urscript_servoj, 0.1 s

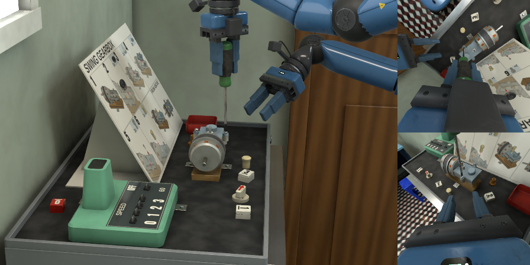R joints 12 2 101 51 -76 116, 557 -149 99, 53 65 -55, 78 -63 0, 42. L joints -28 55 54 0 -112 161, 627 -74 217, -5 3 -100, 73 68 -2, 30. Torso joints 845. Base. Camera 428 1333 596, 17 -92 -35, -98 -18 2
servoj([0.2148, 0.0344, 1.7565, 0.8843, -1.3212, 2.0170]) # right
rq_move(142) # right
servoj([-0.4881, 0.9614, 0.9414, -0.0019, -1.9565, 2.8120]) # left
rq_move(174) # left
set_torso([0.845])
set_base([0.000, 0.000, 0.0000])

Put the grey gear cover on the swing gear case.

servoj([-0.4872, 0.9515, 0.9436, 0.0013, -1.9473, 2.9357]) # left
rq_move(255) # left
set_base([0.000, 0.000, 0.0003])
